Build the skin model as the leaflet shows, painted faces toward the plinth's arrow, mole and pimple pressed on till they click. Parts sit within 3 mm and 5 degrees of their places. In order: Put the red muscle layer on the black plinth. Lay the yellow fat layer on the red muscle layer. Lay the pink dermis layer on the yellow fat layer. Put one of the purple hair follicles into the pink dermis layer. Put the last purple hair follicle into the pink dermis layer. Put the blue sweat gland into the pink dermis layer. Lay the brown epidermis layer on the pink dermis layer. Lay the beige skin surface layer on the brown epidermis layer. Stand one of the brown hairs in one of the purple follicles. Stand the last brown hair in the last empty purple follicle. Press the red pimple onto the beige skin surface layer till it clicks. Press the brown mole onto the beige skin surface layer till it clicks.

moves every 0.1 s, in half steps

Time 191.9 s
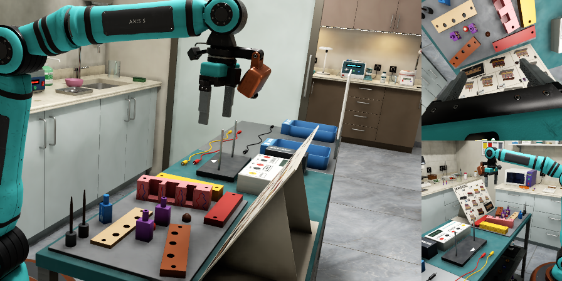C515 R509555496500600500545500589110

R498498500500500500460
R496502502500494498460
R492508503498486496465
R486516507498476494500
R481522511497466492500
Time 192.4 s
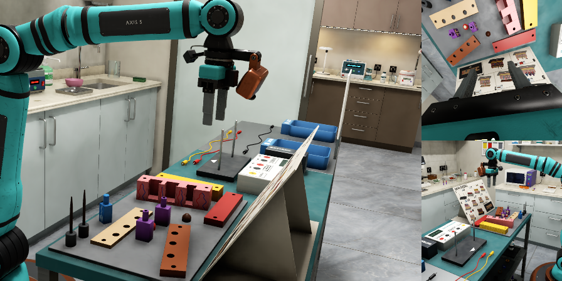C515 R507557497502600499537500593064

R479530513497458492500
R477532515497456490500
R477534515499454488500
R477532515499454488500
R477532515501454488500
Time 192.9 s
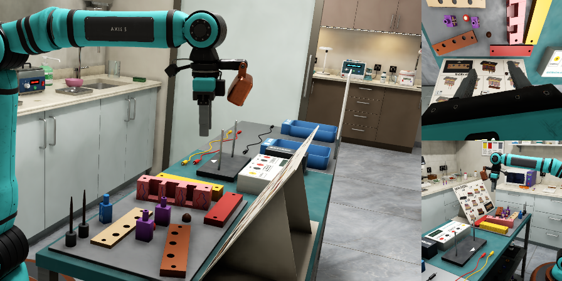C515 R503564500510600500504500600064

R477532515501454488500
R477534515501454488500
R477532517501454488500
R477532517503452490500
R479532519505452490500
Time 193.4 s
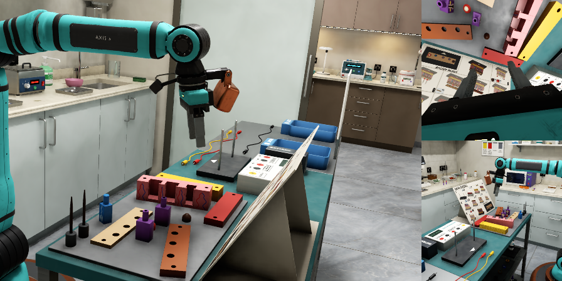C515 R499572503517598505470500595064

R477534517505454490500
R477532519505454488500
R475532518505454490500
R475532518507454490500
R475534518507454490500
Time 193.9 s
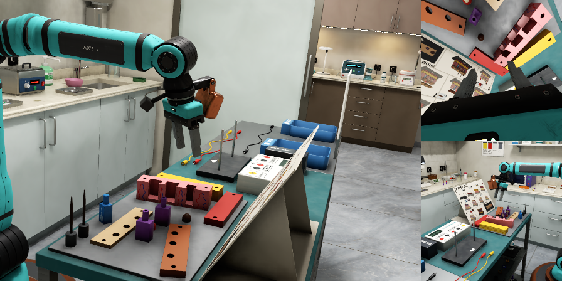C515 R494579507521597516439500579064

R477534519509454491500
R477534519508454493500
R477532517508454493500
R475532516508454495500
R475532518510454495500
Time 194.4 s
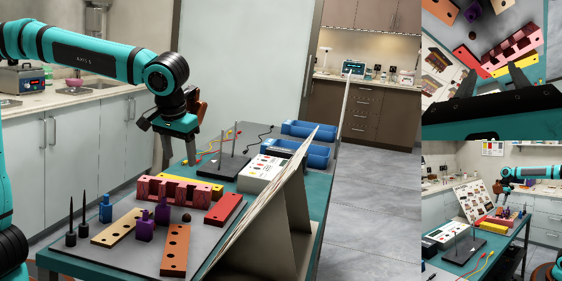C515 R489587511518594528416500554064

R473534518510454495500
R475534516510454495500
R475534516510452497500
R475534516510452497500
R477534515512454499500
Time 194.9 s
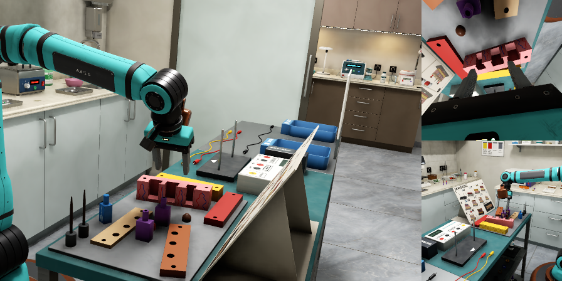C515 R484595514509591540402500522064

R477534513512454499500
R483530511510460501500
R488524507508468501500
R490516505504480500500
R494508502
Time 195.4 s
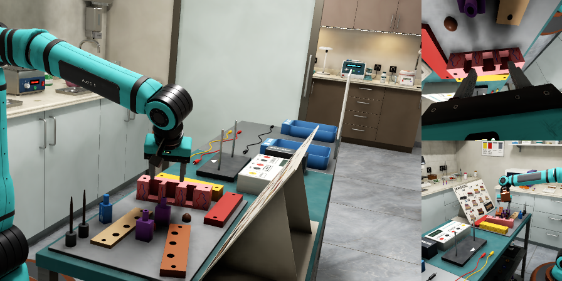C515 R482600516499588547400500497064

hold
hold
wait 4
R496496500
hold
hold
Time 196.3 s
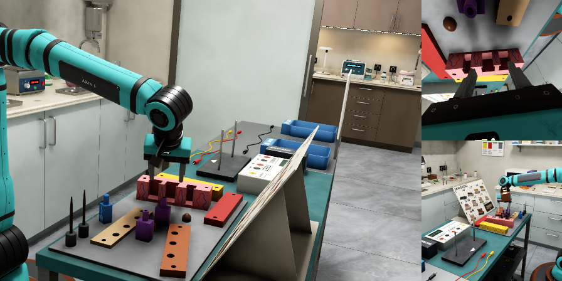C515 R481600516498588547400500497064

hold
R502498500
R514498499496502500500
R534496496488506499500
R559494492480514501500
R581492489472518500500
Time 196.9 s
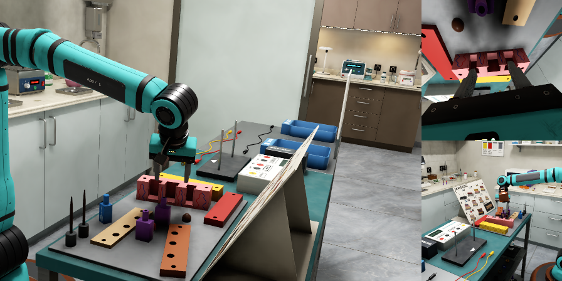C515 R486600515500591542400500500064

R591494488468522502500
R597494486466524502500
R595496486466526502500
R591498486466524504500
R583504487468524504500
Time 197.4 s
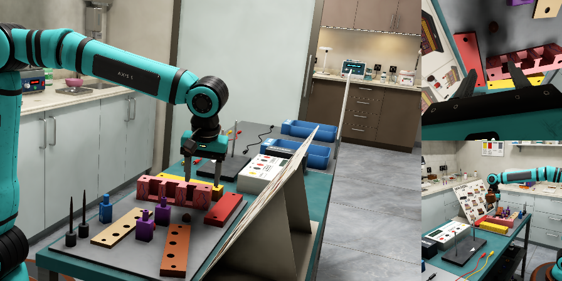C515 R506600512502598519402499518064

R573508487470522506500
R555514489474518504500
R535514492480514503500
R514510495
hold
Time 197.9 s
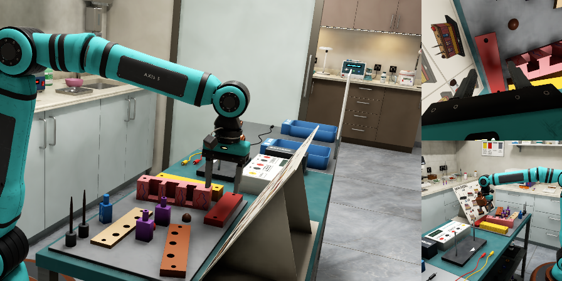C515 R518603510500600501405500530064

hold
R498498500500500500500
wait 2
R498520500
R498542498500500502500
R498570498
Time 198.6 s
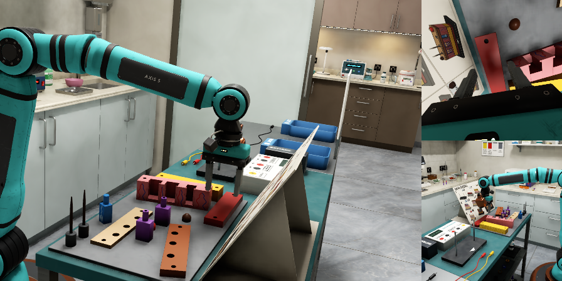C515 R518606510500600500405500530064

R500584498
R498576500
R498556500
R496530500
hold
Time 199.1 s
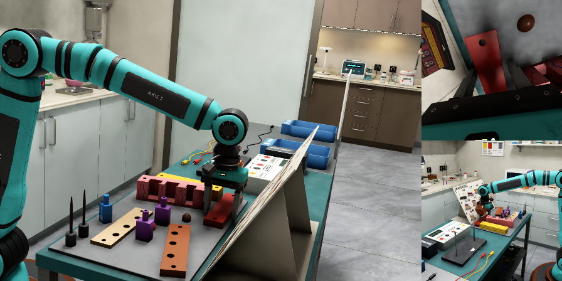C515 R518620510499600500405499530064

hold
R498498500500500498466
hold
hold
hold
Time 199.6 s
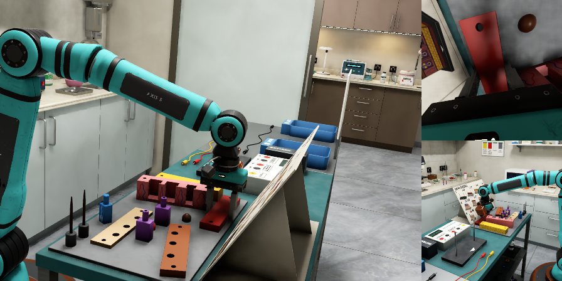C515 R518621510500600500405500530049

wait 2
R498476500
R498452500
R498418506
R499394512500500500500
R498384528
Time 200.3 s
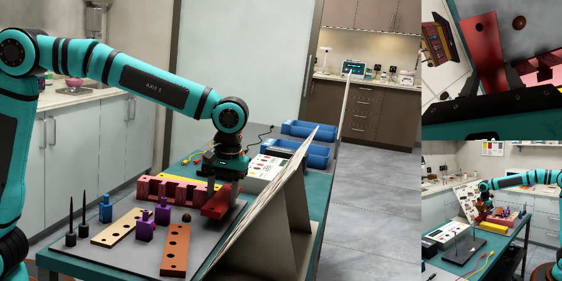C515 R518610511500600500405500530049

R499388540
R499410542
R500434536500498500500
R499460522
hold
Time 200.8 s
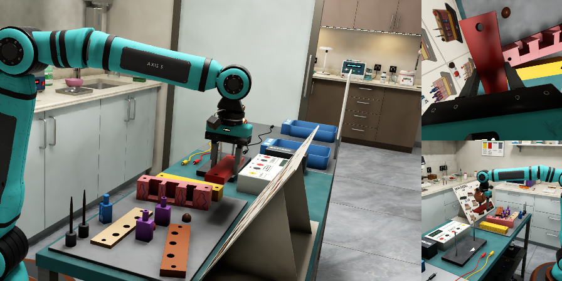C515 R518592518499600500405500530049

hold
hold
hold
R497512488
R498530474500502498500
R497556458
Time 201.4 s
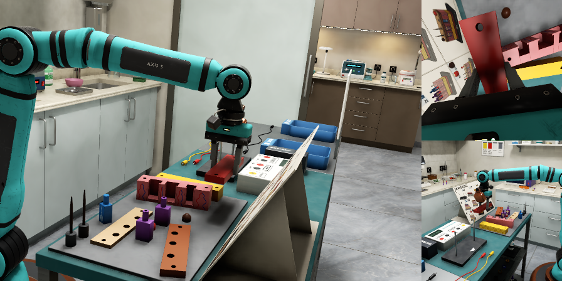C515 R518594517500600500405500530049

R497572450
R497578460
R496572476
R497564490
R496558496
